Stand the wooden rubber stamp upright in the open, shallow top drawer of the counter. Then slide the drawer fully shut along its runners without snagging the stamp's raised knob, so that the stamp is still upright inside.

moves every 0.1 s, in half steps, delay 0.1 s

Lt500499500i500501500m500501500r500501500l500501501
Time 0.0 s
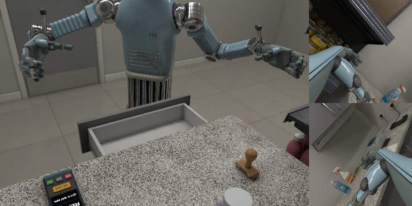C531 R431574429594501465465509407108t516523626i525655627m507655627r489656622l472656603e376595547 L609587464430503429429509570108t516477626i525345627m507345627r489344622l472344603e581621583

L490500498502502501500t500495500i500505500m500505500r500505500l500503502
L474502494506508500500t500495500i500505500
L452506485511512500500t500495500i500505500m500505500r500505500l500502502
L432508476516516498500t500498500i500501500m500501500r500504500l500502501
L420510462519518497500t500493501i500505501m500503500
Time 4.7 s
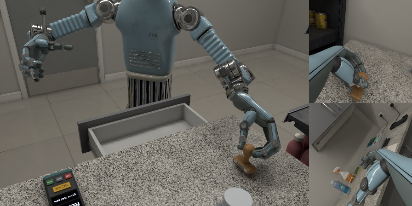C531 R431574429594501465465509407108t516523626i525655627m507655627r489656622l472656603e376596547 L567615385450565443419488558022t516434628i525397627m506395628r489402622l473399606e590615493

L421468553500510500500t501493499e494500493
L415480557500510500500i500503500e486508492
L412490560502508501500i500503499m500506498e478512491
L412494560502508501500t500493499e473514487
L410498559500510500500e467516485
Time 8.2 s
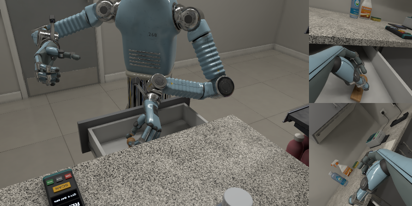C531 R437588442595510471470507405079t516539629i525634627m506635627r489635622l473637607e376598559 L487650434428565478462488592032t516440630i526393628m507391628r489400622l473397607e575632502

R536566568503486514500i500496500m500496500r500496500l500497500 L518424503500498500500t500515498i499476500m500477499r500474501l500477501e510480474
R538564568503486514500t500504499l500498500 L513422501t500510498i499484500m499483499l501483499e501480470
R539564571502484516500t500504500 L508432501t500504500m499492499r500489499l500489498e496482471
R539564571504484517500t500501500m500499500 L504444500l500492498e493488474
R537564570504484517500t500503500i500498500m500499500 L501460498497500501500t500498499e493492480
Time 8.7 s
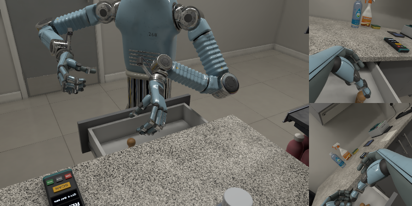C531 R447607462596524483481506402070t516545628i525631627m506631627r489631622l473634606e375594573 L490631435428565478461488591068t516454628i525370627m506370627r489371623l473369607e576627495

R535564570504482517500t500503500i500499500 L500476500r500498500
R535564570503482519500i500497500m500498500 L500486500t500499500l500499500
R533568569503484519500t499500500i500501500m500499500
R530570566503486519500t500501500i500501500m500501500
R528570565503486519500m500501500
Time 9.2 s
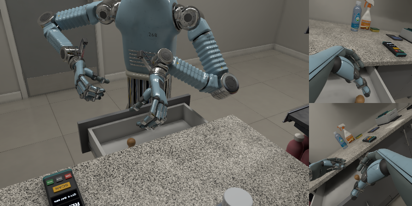C531 R456626482591541498495507400066t516547628i525630627m506630627r489631622l473634606e376591581 L490627435427565477461489591066t516453628i525370627m506370627r489369623l473366606e575627493

R529574563503488519500
R528576560503490520500
R530578555505492521500e529546535
R530578548505494521500e541560544
R528570537503496519500e553568546
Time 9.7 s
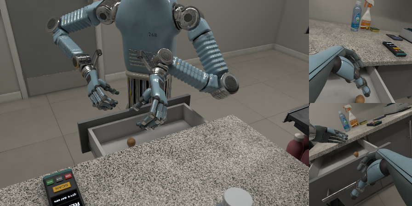C531 R464649498582557507501509400066t516548628i525630627m506630627r489631622l473634606e383601592 L490627435427565477461488591066t516453628i525370627m506370627r489369623l473366606e575627493

R525558523504498517500e559566542
R521540512504500512500e552552531
R515526506501502509500e538536519
Re520520510
R502502501502500501500
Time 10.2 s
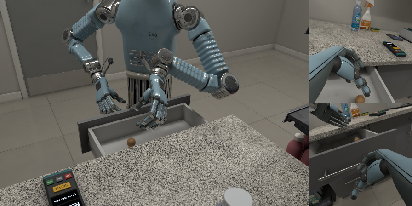C531 R469659502576565507500511401066t516548628i525630627m506630627r489631622l473634606e394613599 L490627435427565477461488591066t516453628i525370627m506370627r489369623l473366606e575627493

hold
hold
R504500489
R511500478
R515500474499500502500
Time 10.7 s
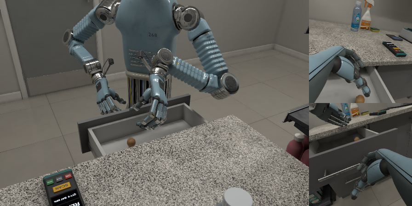C531 R470659499576565508500512401066t516548628i525630627m506630627r489631622l473634606e396617597 L490627435427565477461489591066t516453628i525370627m506370627r489369623l473366606e575627493

R516500470
R522500459
R533500444
R541500428m501504500
R548500416m501505500
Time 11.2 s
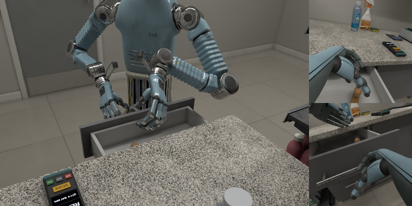C531 R477659487575565507499512401064t516548628i525630627m506627627r489631622l473634606e403630586 L490627435428565477461489591066t516453628i525370627m506370627r489369623l473366606e575627493

R553500409m501506500
R553500409
R551500408m500505500
R550498410m500505500
R550498410
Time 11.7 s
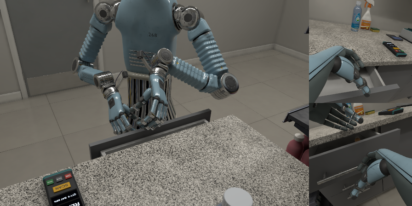C531 R491659462575565508500512401065t516548628i525630627m506630627r489631622l473634606e415641558 L490627435428565477461489591066t516453628i525370627m506370627r489369623l473366606e575627493

R550500412
R545500417
R540498425
R532498440e538496446
R525500452e533494459
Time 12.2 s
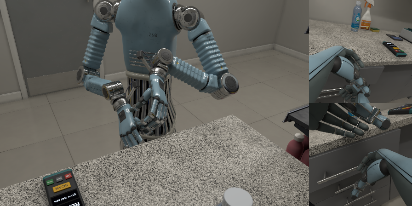C531 R503659440575565508500512401066t516548628i525630627m507632627r489631622l473634606e427641537 L490627435428565477461489591066t516453628i525370627m506370627r489369623l473366606e575627493

R520500465m500502500e522494470
R515500474e515496478
R511500478e511496483
R508500486m500498500e510496487
R505498493e507498494
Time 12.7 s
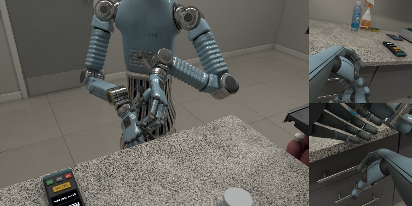C531 R507659433575565508500512401067t516548628i525630627m507633627r489631622l473634606e431639530 L490627435427565477461489591066t516453628i525370627m506370627r489369623l473366606e575627493

Rm500497500
hold
hold
R490500513t500488499i500512500m500512500r500512500l500512500 L500488500t500512499i500488500m500488500r500488500l500488500
R480500529t500482500i500521500m500524500r500519500l499522497 L500474500t500518500i500478500m500480499r500476500l500480499
R468500543t500477499m500522500r500522500l500518497 L499464502t500522499i499481500m500482499l500481497
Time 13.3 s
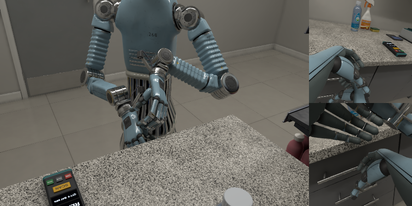C531 R505659435575565508500512401078t516542628i525637628m507637628r489638623l472642606e430640533 L490625435427565477461488591079t516458628i525363628m506363627r489362623l472358606e574626492

R459500555t500488500i500512500m500513499l499510496 L499460502t501512499i499488499m500486500r500488499l500493498
R461500556t500490498i500506499l500501499 L500466500t500509498i500494499l500498499
R467500547i500504500 L500478500i500497500e495488481
R476500534t500497499 L500490500r500499500
R485498522
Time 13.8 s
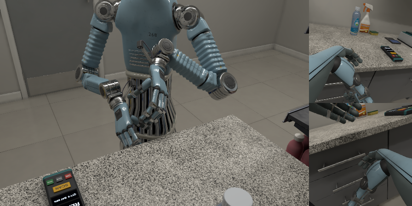C531 R496660448575566507500512401108t516522626i525655627m507655627r489656623l473653606e420641546 L490617435427565477461488591108t516477626i525345627m506345627r489345622l472345604e572624487

R493498512
hold
hold
hold
hold
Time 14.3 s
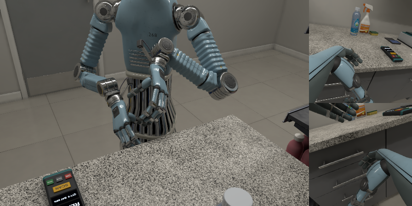C531 R494659450575565508500512401108t516523626i525655628m507655627r489656623l473652606e419641547 L490617435427565477461488591108t516476627i525345628m506345627r489344622l472345604e572624487

hold
hold
hold
hold
hold
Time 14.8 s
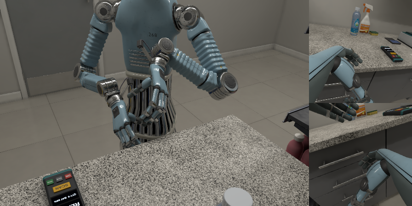C531 R494659450575565508500512401108t516523626i525655628m507655627r489656623l473652606e419641547 L490617435427565477461488591108t516476627i525345628m506345627r489344622l472345604e572624487

done
